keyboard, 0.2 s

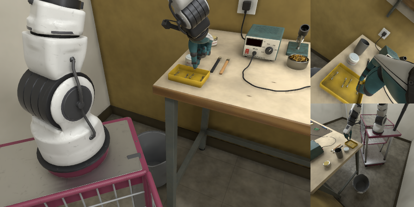R 129 390 757, 1 100 1, 47 -1 88, 6, tips 15 30 124, 16 58 126, 6 44 67, -10 41 59. Camera 1320, -2 60 80, 100 4 0

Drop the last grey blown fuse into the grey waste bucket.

> a1 r15 w2 x6
